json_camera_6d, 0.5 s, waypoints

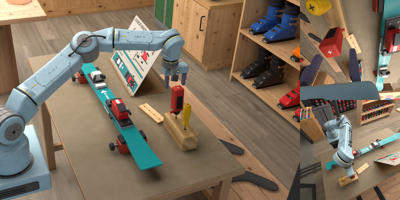R 74 -62 1601, -4 84 55, -92 18 -34, 64. Base. Camera 1069, 5 -84 -55
{"arm": {"position": [0.074, -0.062, 1.601], "rotation": [0.383, 0.521, -0.763, -0.923, 0.176, -0.343], "gripper": 0.064}, "base": [0.000, 0.000, 0.000]}

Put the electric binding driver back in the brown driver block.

{"arm": {"position": [0.019, -0.066, 1.564], "rotation": [0.383, 0.525, -0.760, -0.922, 0.177, -0.343], "gripper": 0.072}, "base": [0.000, 0.000, 0.000]}
